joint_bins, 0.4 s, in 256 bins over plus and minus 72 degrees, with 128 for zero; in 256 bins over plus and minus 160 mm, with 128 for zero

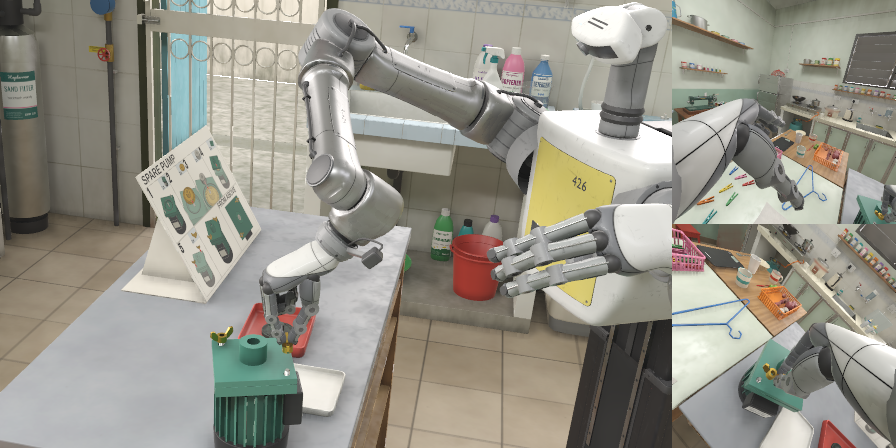R joints 112 30 -100 98 -107 72 -74, 586 41 211, 1 -1 -100, 98 -18 1, 0, tips 17 43 134, 18 58 135, 7 48 68, -11 46 60. L joints 13 63 56 123 -97 90 -125, 434 416 489, 53 -58 -62, -84 -43 -32, 104, tips 9 10 133, 25 -112 135, 7 -113 135, -11 -113 131. Torso joints 740. Base. Camera 855 1054 818, -29 -88 -38, -96 29 6

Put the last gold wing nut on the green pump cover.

128 127 128 127 128 128 127 0 128 128 129 128 128 128 128 128 128 128 128 128 128 128 128 128 128 128 128 255 128 128 128 128 128 128 128 128 128 128 128 128 128 128 128 128
